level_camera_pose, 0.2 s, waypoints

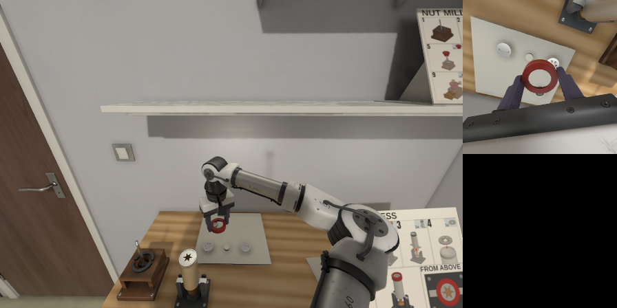R -48 444 420, 1 100 1, -88 1 -48, 56. Base. Camera 607, 0 38 93, 100 0 0
R488611355501600501412501452056 B500500500

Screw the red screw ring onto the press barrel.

R482605344501600500420500440053
